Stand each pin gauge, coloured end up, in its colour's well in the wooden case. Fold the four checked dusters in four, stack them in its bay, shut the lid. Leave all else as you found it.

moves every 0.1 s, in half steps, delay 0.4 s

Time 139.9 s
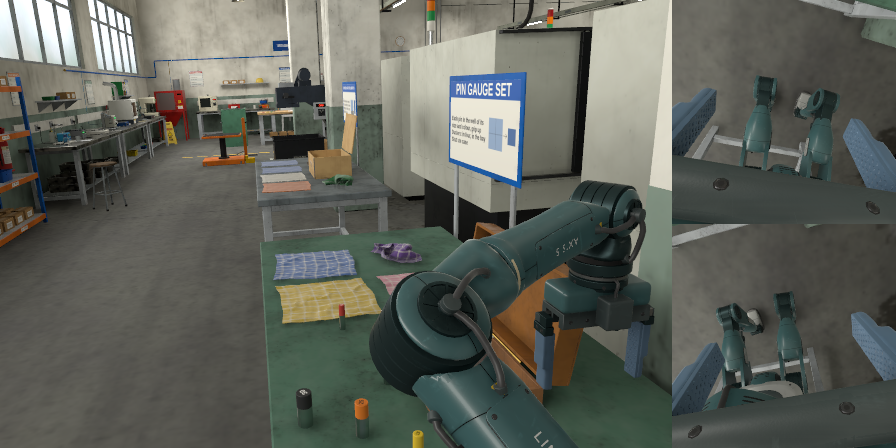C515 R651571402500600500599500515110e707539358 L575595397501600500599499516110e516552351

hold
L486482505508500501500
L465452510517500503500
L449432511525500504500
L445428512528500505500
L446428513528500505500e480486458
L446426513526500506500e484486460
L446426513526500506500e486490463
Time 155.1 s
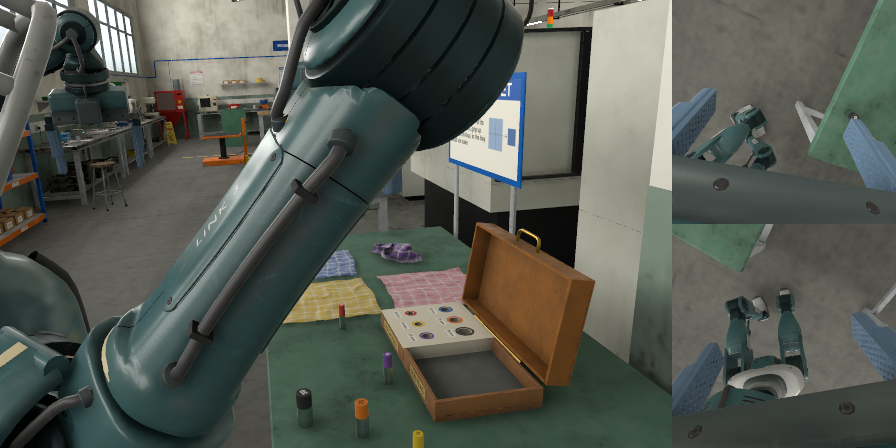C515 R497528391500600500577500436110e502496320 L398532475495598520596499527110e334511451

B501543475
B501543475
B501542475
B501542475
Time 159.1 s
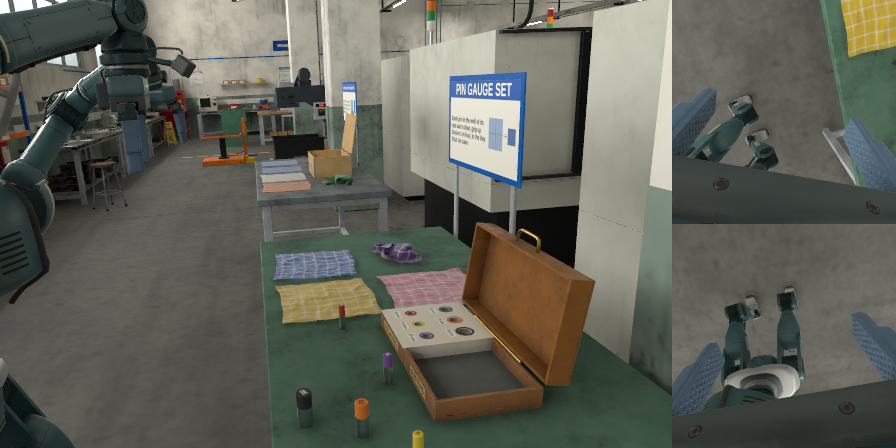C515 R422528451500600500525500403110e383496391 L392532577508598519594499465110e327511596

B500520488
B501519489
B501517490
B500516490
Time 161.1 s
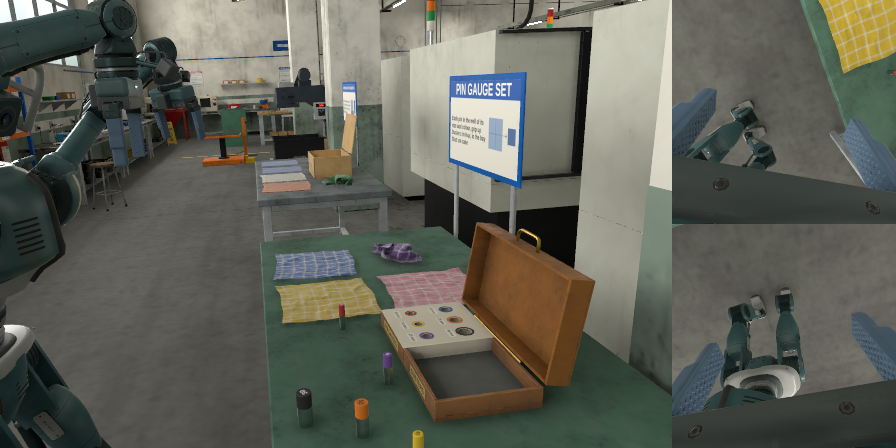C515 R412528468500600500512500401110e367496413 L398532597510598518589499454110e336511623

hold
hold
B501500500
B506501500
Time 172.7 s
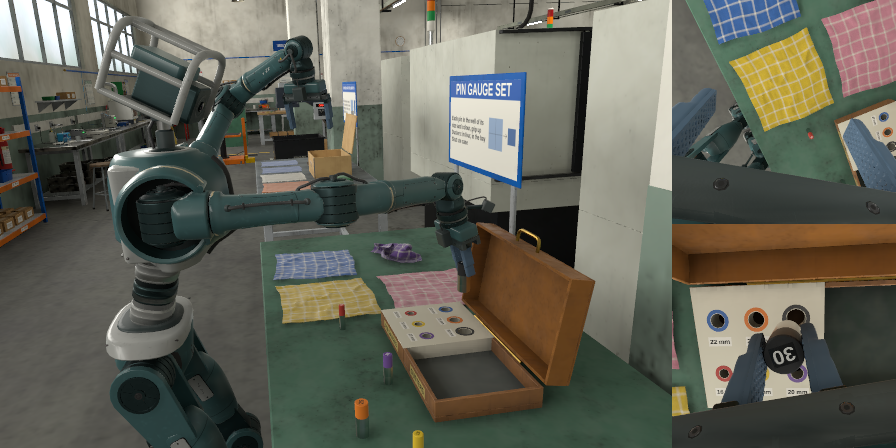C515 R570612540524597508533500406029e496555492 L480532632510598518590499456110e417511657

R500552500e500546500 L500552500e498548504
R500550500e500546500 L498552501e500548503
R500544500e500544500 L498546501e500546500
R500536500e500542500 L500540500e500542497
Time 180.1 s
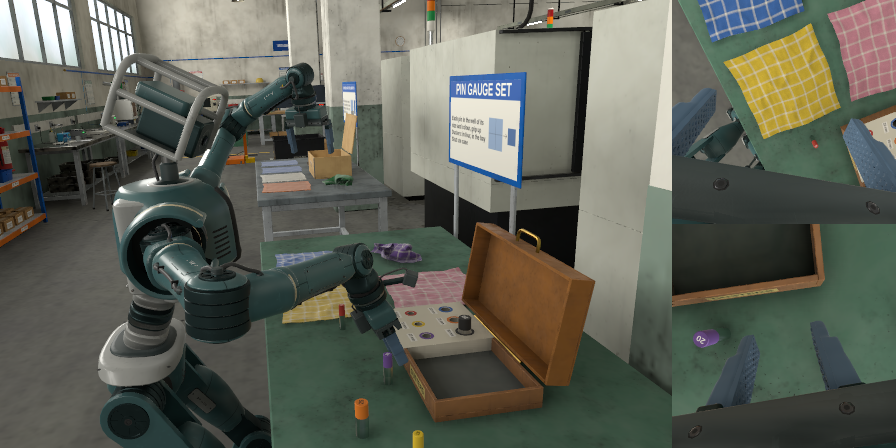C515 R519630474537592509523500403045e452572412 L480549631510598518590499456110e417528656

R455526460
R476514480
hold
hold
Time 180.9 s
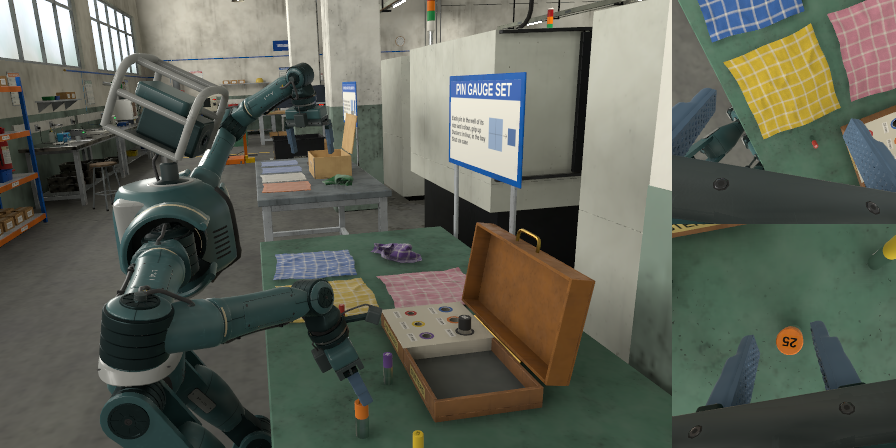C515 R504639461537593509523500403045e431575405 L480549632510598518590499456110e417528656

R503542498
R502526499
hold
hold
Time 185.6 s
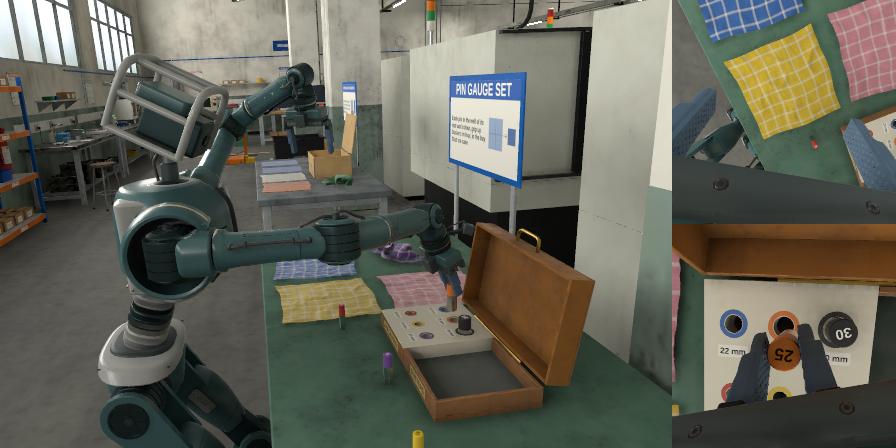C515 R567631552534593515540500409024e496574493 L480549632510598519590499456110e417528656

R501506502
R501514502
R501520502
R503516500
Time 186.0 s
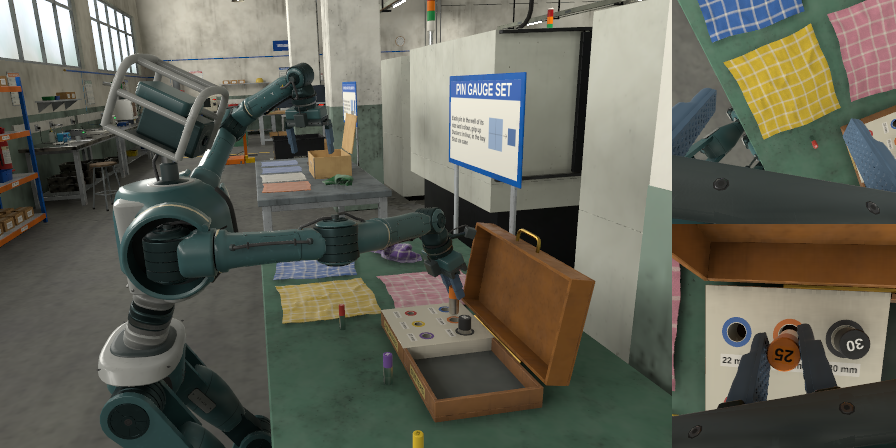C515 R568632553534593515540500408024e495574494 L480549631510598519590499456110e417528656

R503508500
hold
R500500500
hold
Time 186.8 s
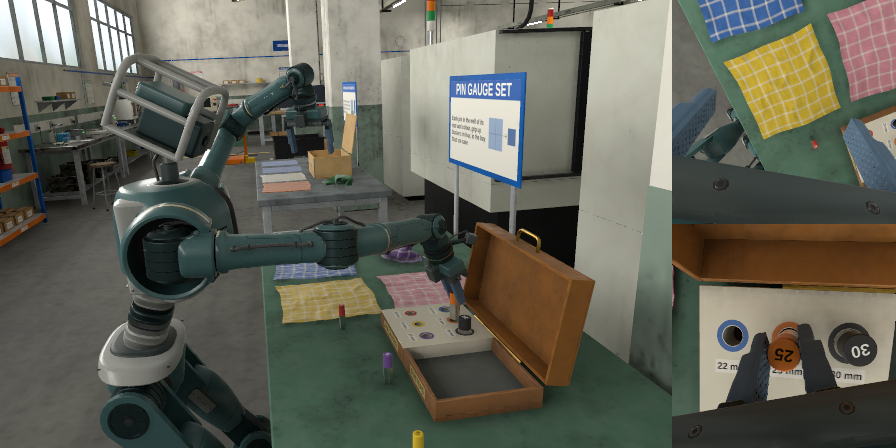C515 R569636554534593515540500408024e495577495 L480549631510598519590499456110e417528656

R499506498
R499506498
R500506500
R500510500
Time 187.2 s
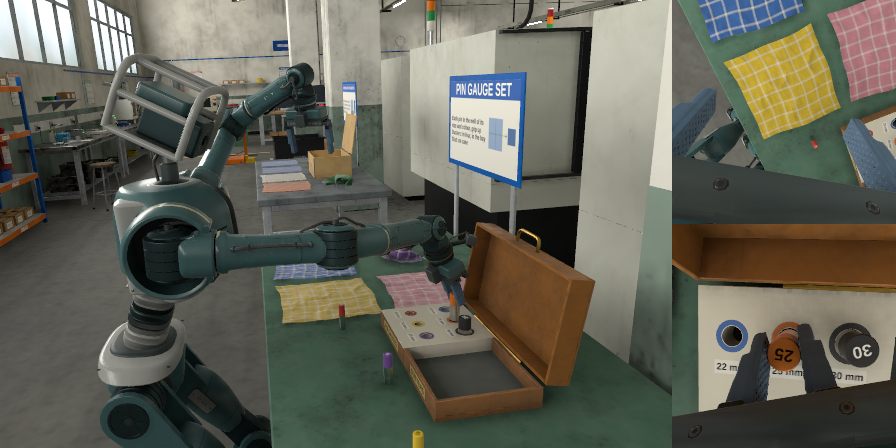C515 R569637554534593515540500408024e495577496 L480549631510598519590499456110e417528656

R500510500
R500510500
R500510500
R500512500
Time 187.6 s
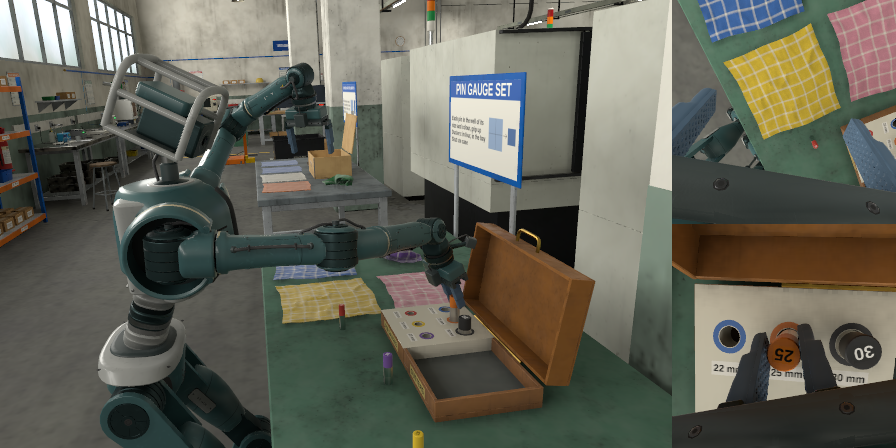C515 R569639554534593515540500408024e495578496 L480549631510598519590499456110e417528656

R500512500
R500510500
R500510500
R498510501
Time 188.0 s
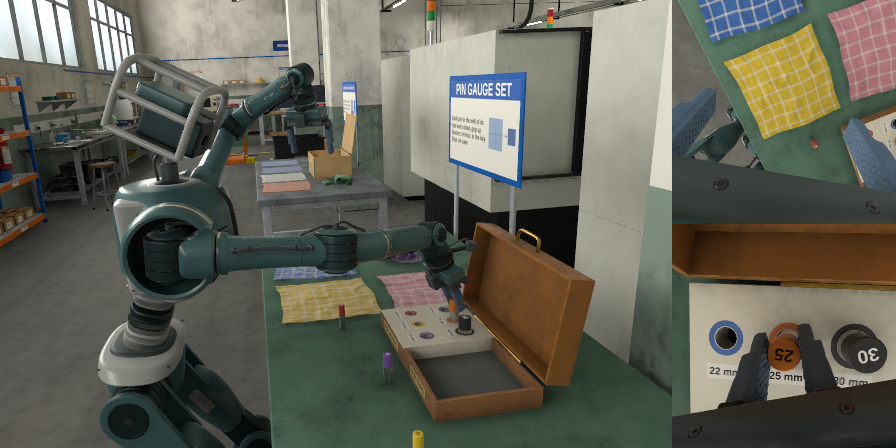C515 R569642554534593515540500408024e495580496 L480549631510598519590499456110e416528656

R498510501
R500510500
R500510500
R500510500
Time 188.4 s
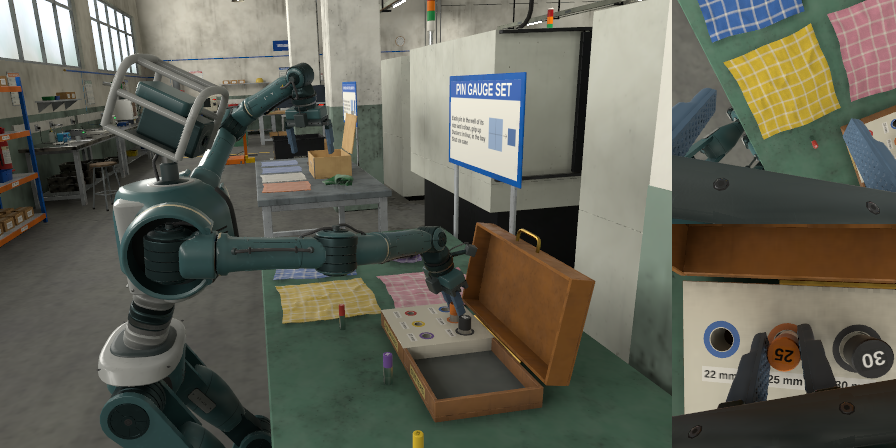C515 R569644554534593515540500409024e495581497 L480549631510598519590499456110e417528656

R500508500
R500500500
hold
hold
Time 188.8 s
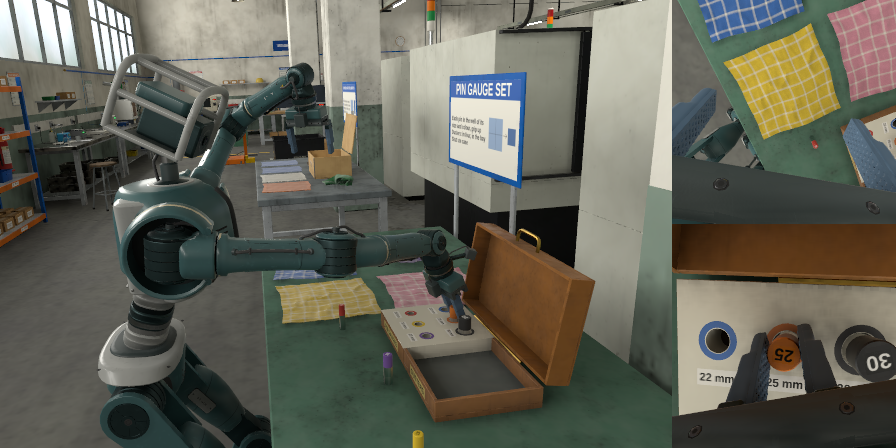C515 R569646554535593515540500409024e494582497 L480549631510598519590499456110e417528656

hold
hold
hold
R500500500500500500514
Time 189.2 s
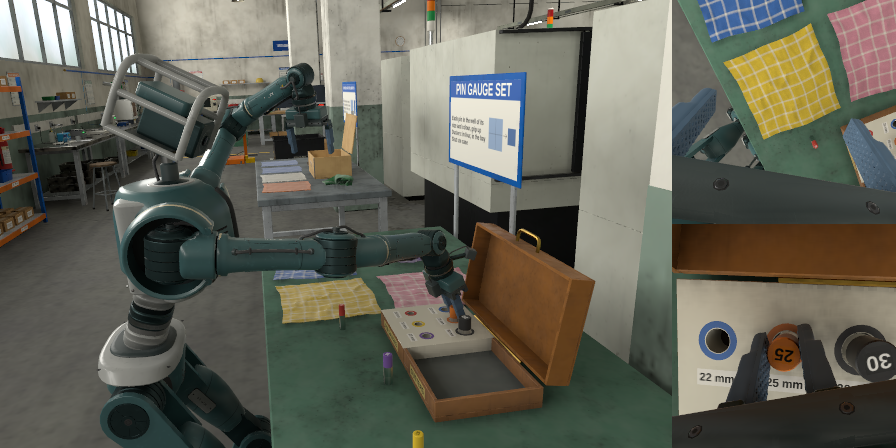C515 R569646554535593515540500409024e494582497 L480549631510598518590499456110e417528656

hold
hold
hold
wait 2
R500478500
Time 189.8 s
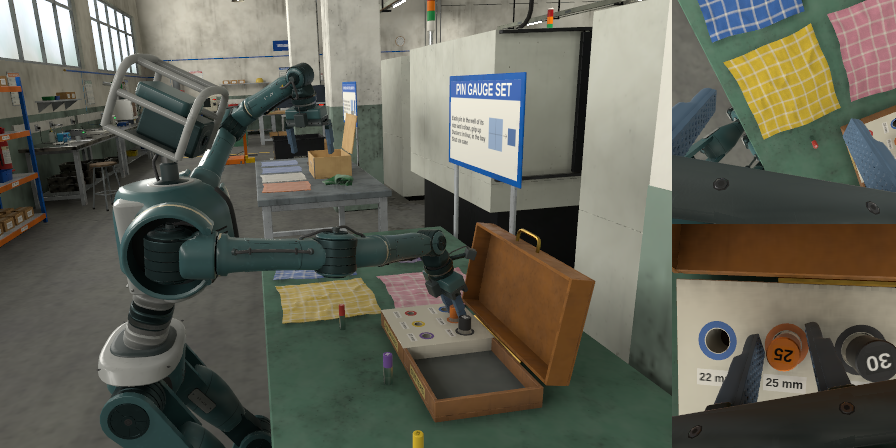C515 R569646554535593515540500409038e494582497 L480549631510598519590499456110e416528656

R500456500
R500446500
R497450492
R486466459501504502500
R473484419500508503500
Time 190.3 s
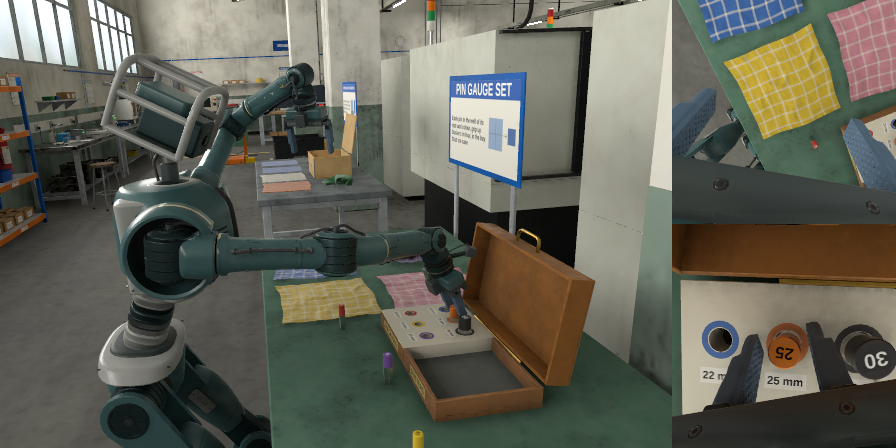C515 R569641554535593515540500408038e495579496 L480549631510598519590499456110e417528656

R467494396499510506500
R465496395499512506500
R465496398498512504500
R465496398498510504500
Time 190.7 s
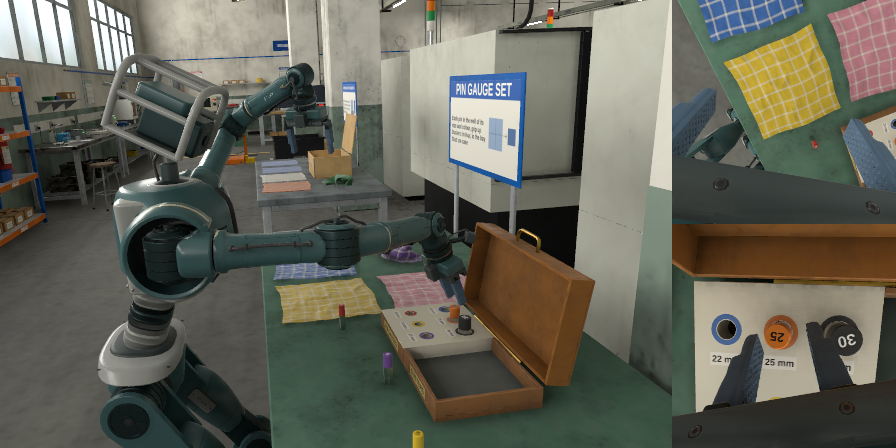C515 R566634546534593514538500407038e496574484 L480549632510598518590499456110e416528656

R465496398499510506500
R465496398499510506500
R466494399498510504500
R466494399498512504500
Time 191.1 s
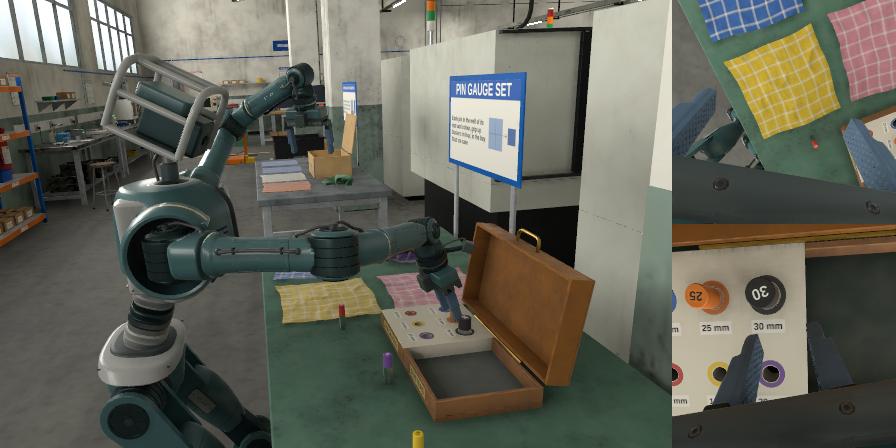C515 R557633521532594510529500404038e493571461 L480549631510598518590499456110e416528656

R466496399499512506500
R466496399501510504500
R466494399500510503500
R465494398498510504500
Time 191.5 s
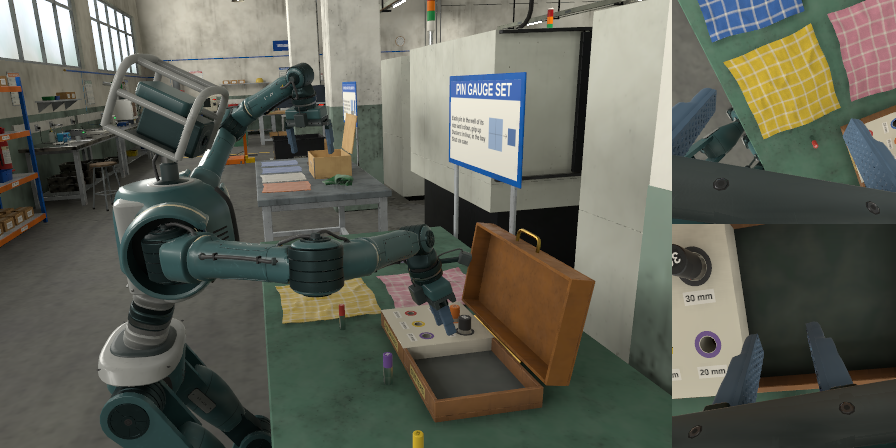C515 R550631503531595507522500403038e485570442 L480549631510598518590499456110e417528656

R466494399499510506500e443496442
R466494399499510506500e437494444
R466494399498512504500
R466500402498510504500
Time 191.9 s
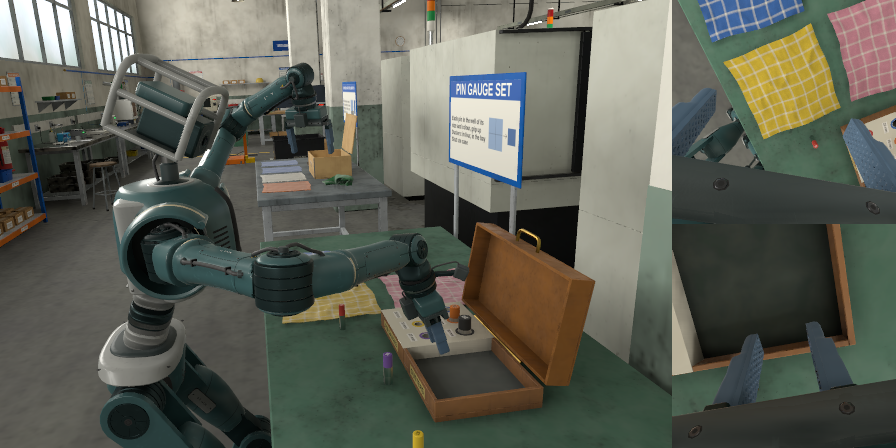C515 R542630479528596505514501401038e473570427 L480549631510598518590499456110e417528656

R473510412500510503500
R477524426500508503500
R482532432500508500500
R482532432500508500500
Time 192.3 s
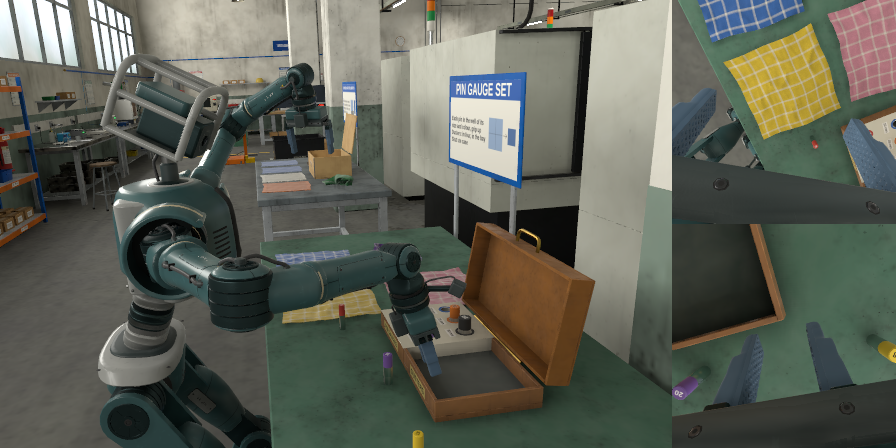C515 R535629460526596502507500400038e460570416 L480549631510598518590499456110e417529656

R479532432500508500500
R481530438500508500500
R488520462
R495506486
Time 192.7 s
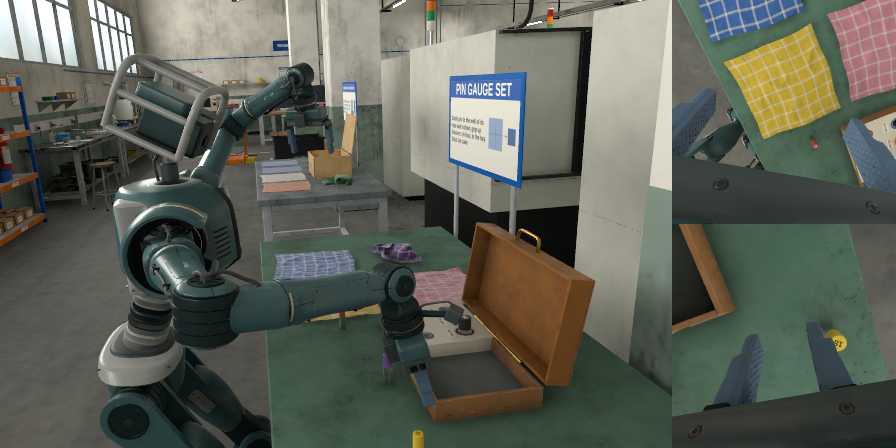C515 R530635445526597501501501400038e450573411 L480549631510598518590499456110e417529656

hold
hold
hold
hold
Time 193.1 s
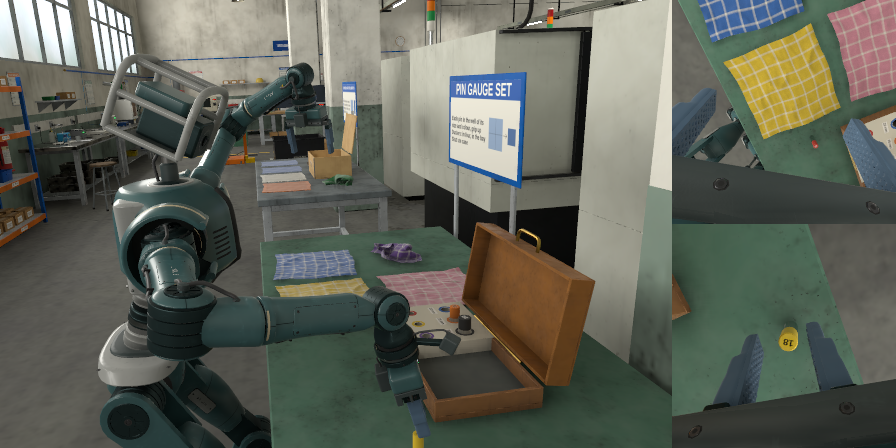C515 R527639437526597500498501400038e445574409 L480549632510598518590499456110e417529656

R500520500
R499538498497500500500
R498548497
R499542498
R499526498
hold
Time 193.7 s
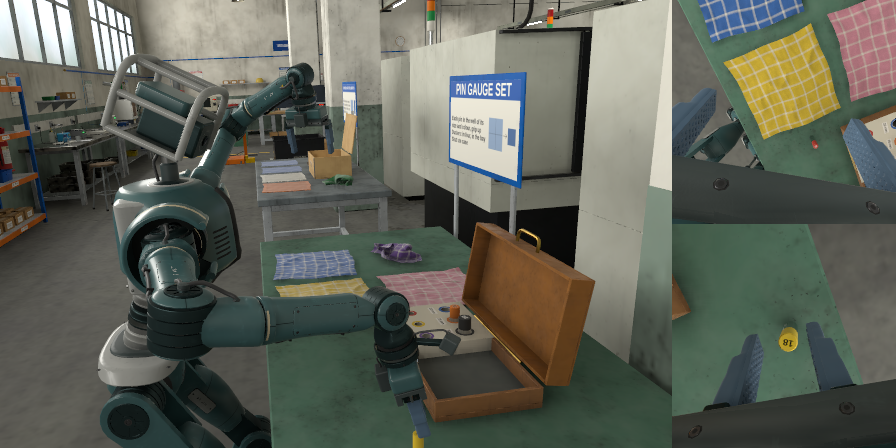C515 R527642437526597500498501400038e445574409 L480549632510598518590499456110e417529656

hold
hold
R500500500500500500462
hold
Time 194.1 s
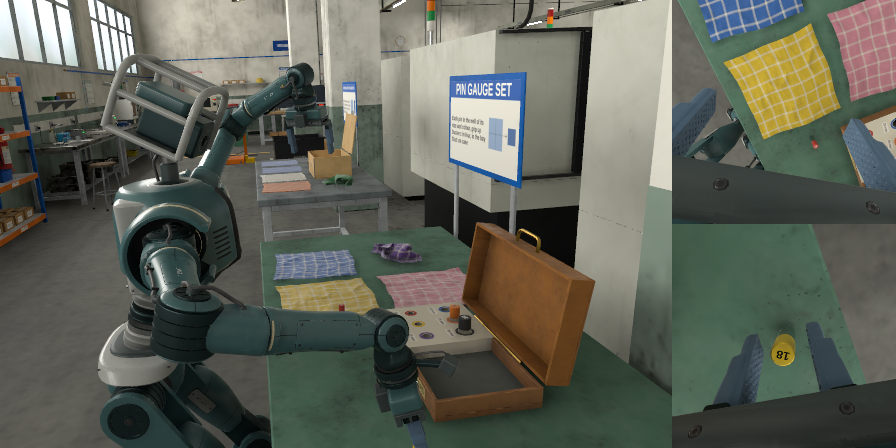C515 R527649436526597499498500400038e446575409 L480549631510598519590499456110e417529656

hold
hold
hold
hold
hold
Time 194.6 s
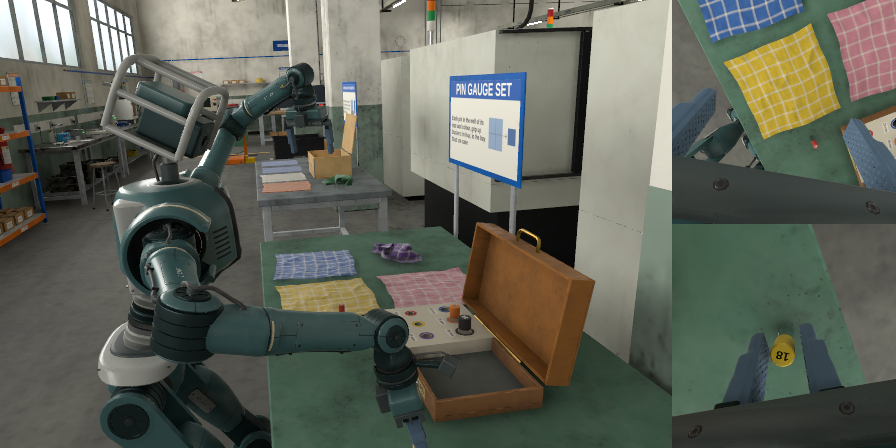C515 R527649436526597499498499400018e446575409 L480549631510598519590499456110e417529656

hold
R498482501
R498458504
R501430519
R505414535
R506406547
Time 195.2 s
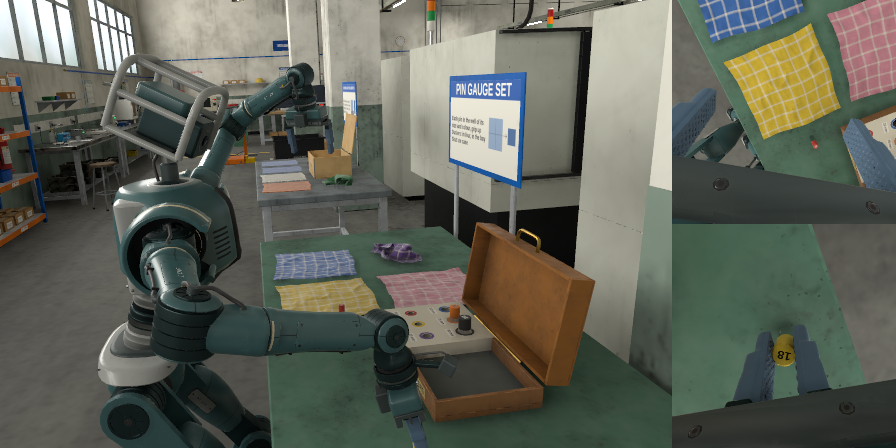C515 R527648436526597499498499400017e446575409 L480549631510598519590499456110e417529656

R507410551e524478513
R511444568500496500500e540478519
R513478588500490500500
R513498598501488502500
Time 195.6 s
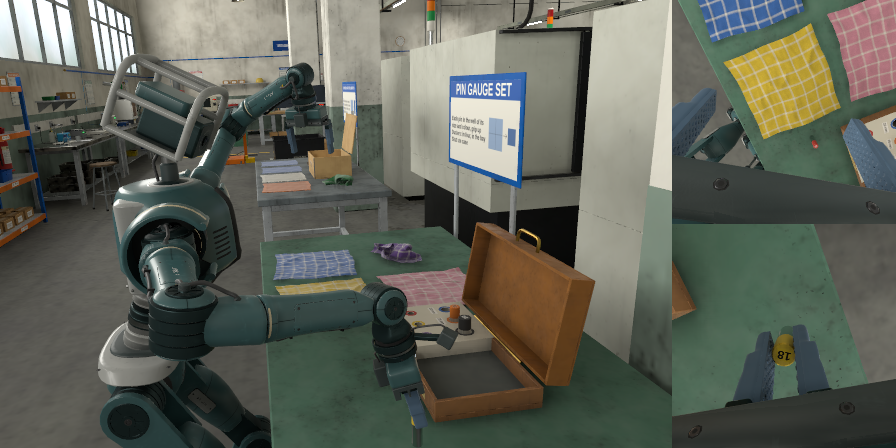C515 R527633441526597499498500400017e447573410 L480549631510598519590499456110e417529656

R516500599502488499500
R516500599502488499500
R513500598500488500500
R513498598500488500500e559484549
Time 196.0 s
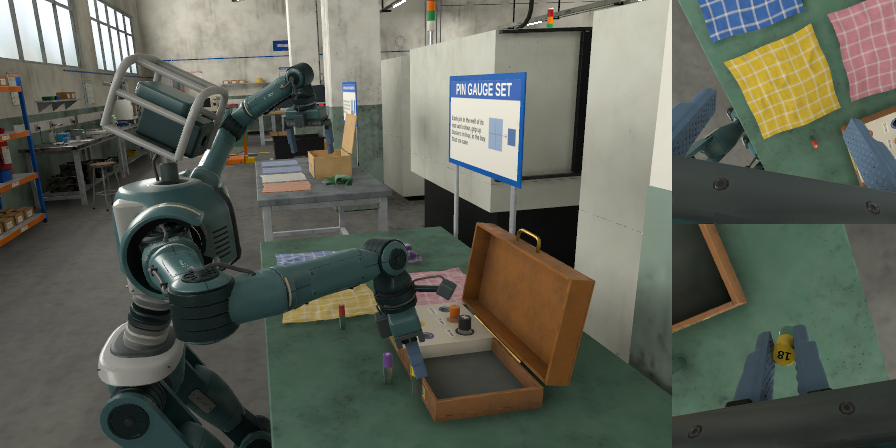C515 R530623457526597500502499400017e457569414 L480549631510598519590499456110e417528656

R513498598500488500500
R514496597500488500500
R516498599500488500500
R514498600502490499500
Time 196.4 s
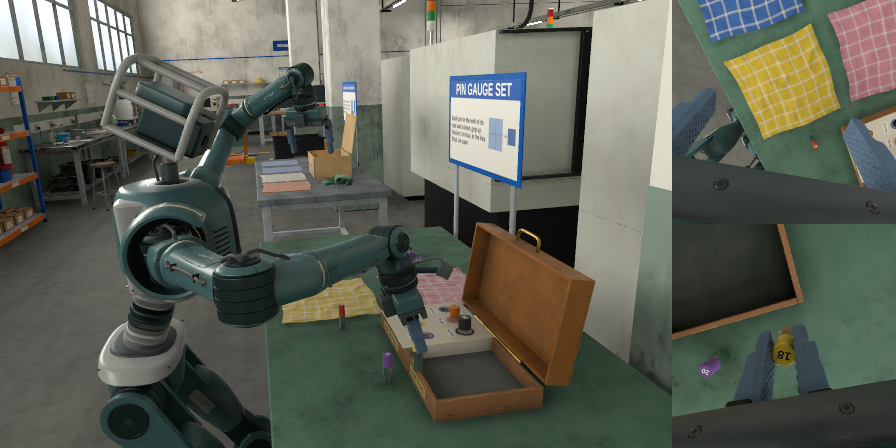C515 R533624478526597502511500401017e470567424 L480549631510598519590499456110e417528656

R513498598502490499500
R513498598500488500500
R513498598500488500500
R513498598500488500500
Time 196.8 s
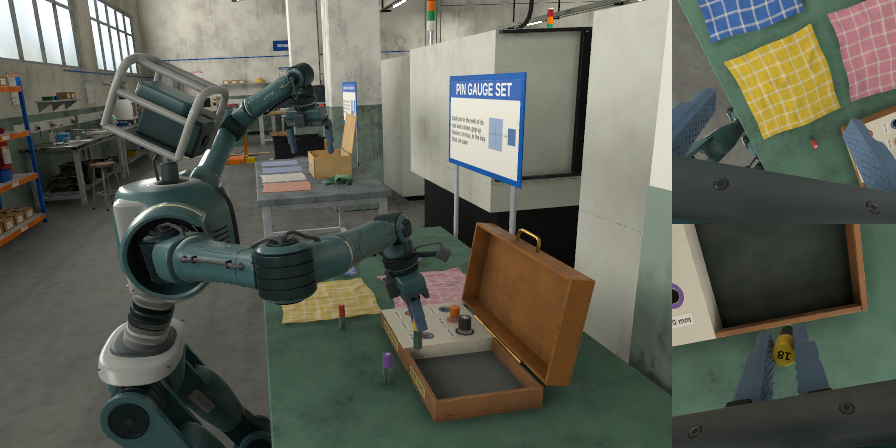C515 R537623502525597505520500402017e482566437 L480549631510598519590499456110e416528656

R514498597502488499500e529494580
R514498597502488499500
R514500593500490500500
R509512572500494500500
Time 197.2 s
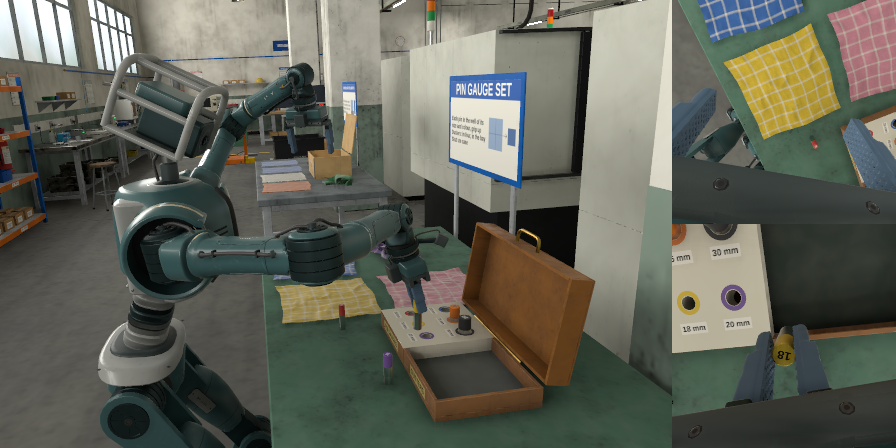C515 R540623520525597507527500404017e490566454 L480549631510598519590499456110e417528656

R506524547
R505530531
R505530528
R506532530
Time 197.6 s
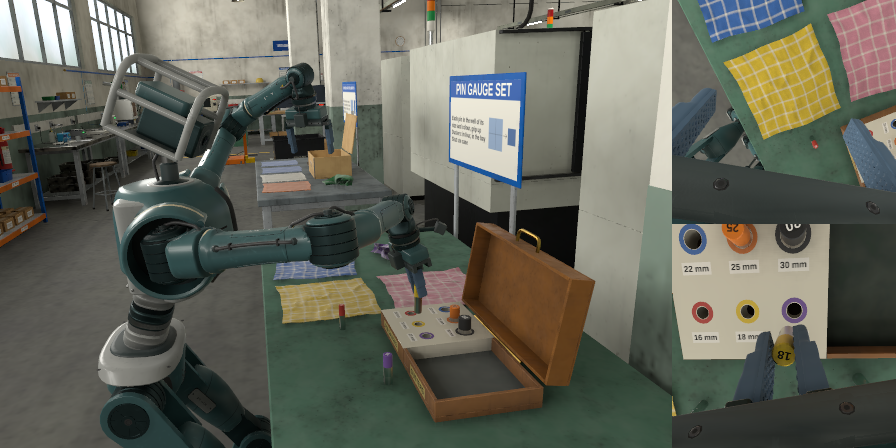C515 R543623540524597508535500406017e495566471 L480549632510598519590499456110e417528656

R503528529
R501518519
hold
hold
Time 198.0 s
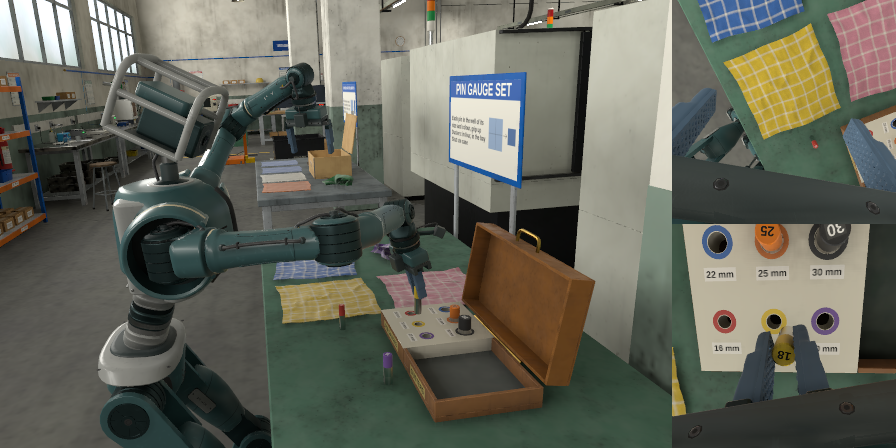C515 R545630548524597509535500406017e496569477 L480549631510598519590499456110e417528656

hold
hold
R500506500
R500512500
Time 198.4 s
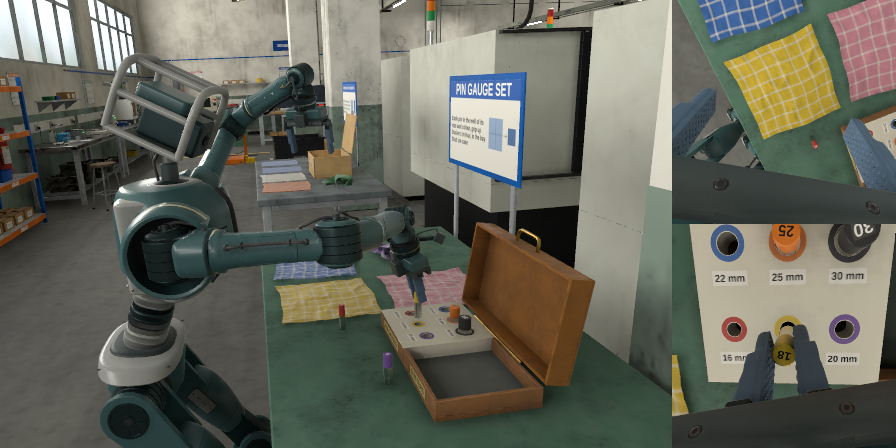C515 R545633550524597509535500406017e496571480 L480549631510598519590499456110e417528656

R500518500
R500516500
hold
hold
R500500500
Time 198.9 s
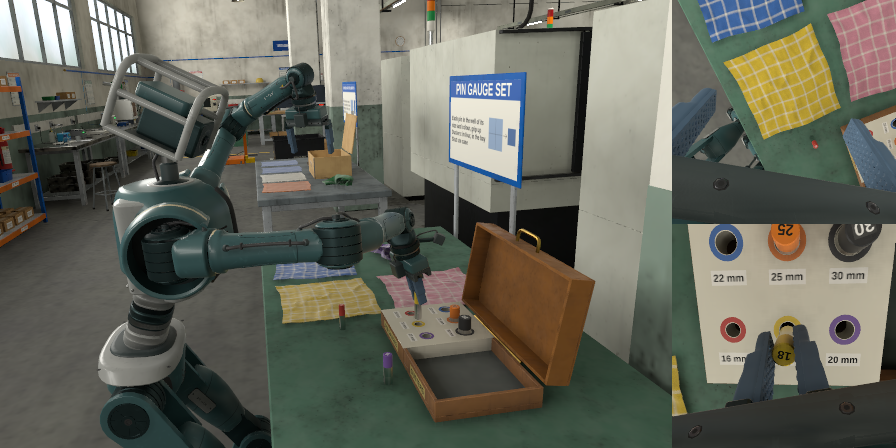C515 R545635550524597509535500406017e496572480 L480549631510598519590499456110e416528656

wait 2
R500502500
R500506500
R500508500
R500508500
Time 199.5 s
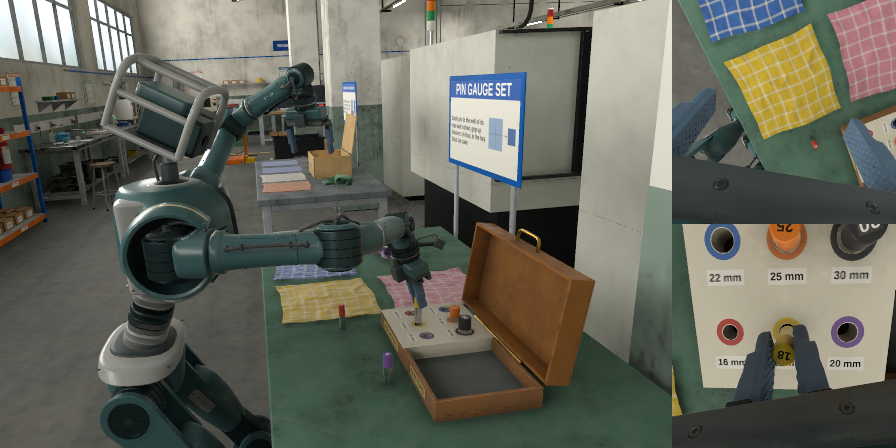C515 R545636550524597509535500406017e496572480 L480549631510598519590499456110e416528656

R500506500
R500506500
R500508500
R500512500
